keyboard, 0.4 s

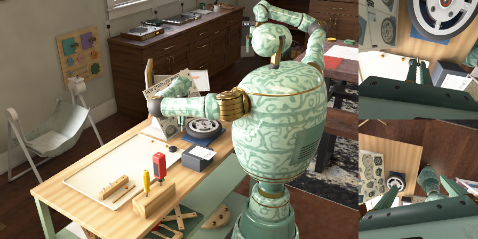R 405 600 1863, 0 100 0, 98 0 -21, 110. L -15 905 1653, -1 100 -1, 80 0 -60, 10. Base. Camera 1050, -1 47 88, 100 3 0

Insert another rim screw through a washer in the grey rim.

L> d61 f4 w69 x9
